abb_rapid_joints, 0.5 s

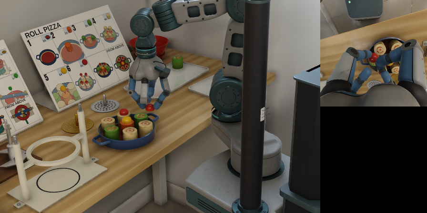R joints 21 -60 -16 125 1 71 -3, 407 92 110, 0 -1 -100, 76 65 0, 21, tips 0 -20 158, 21 0 125, 0 20 157, -21 0 125. Torso joints 518. Camera -734 980 812, 70 -57 -44, -65 -76 -5
MoveAbsJ [21.0,-60.0,-15.9,125.1,1.1,71.0,-2.8], vmax, fine, tool0;
g_MoveTo 21.0;
Set_thumb [0.0,-19.9,158.0];
Set_index [20.8,0.0,124.6];
Set_middle [0.0,20.2,157.4];
Set_ring [-20.8,0.0,124.6];
Set_torso [518.0];

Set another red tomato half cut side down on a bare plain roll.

MoveAbsJ [18.6,-60.2,-15.3,124.6,0.0,70.6,0.8], vmax, fine, tool0;
g_MoveTo 6.4;
Set_thumb [0.0,-9.4,153.3];
Set_index [20.9,0.0,124.5];
Set_middle [0.0,3.9,149.7];
Set_ring [-20.9,0.0,124.5];
